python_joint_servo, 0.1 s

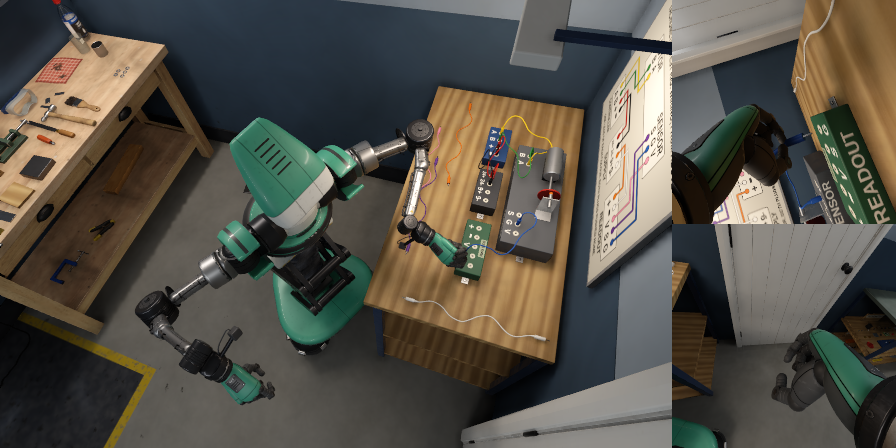R joints 118 103 -74 115 105 -81 28, 414 -394 232, 0 35 -94, 100 -8 -3, 10, tips 18 29 107, 17 65 108, 6 44 74, -10 40 66, -22 39 59. L joints 116 72 -111 134 16 -77 21, 545 313 116, 47 77 -43, -85 52 -1, 0, tips 16 -38 105, 19 -53 107, 6 -45 63, -11 -43 56, -22 -41 51. Torso joints 182. Base. Camera 756 -287 1347, -43 27 -86, 69 72 -11
right.servo_j([2.053, 1.792, -1.285, 2.010, 1.836, -1.405, 0.486])
right.gripper.move(0.010)
right.move_thumb(0.018, 0.029, 0.107)
right.move_index(0.017, 0.065, 0.108)
right.move_middle(0.006, 0.044, 0.074)
right.move_ring(-0.010, 0.040, 0.066)
right.move_little(-0.022, 0.039, 0.059)
left.servo_j([2.026, 1.264, -1.943, 2.333, 0.283, -1.346, 0.362])
left.gripper.move(0.000)
left.move_thumb(0.016, -0.038, 0.105)
left.move_index(0.019, -0.053, 0.107)
left.move_middle(0.006, -0.045, 0.063)
left.move_ring(-0.011, -0.043, 0.056)
left.move_little(-0.022, -0.041, 0.051)
torso.move(0.182)
base.move(0.000, 0.000, 0.000)

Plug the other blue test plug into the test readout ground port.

right.move_index(0.017, 0.064, 0.108)
right.move_little(-0.021, 0.039, 0.059)
left.servo_j([2.006, 1.264, -1.962, 2.316, 0.199, -1.328, 0.350])
left.move_thumb(0.018, -0.043, 0.103)
left.move_index(0.020, -0.049, 0.105)
left.move_little(-0.021, -0.041, 0.051)
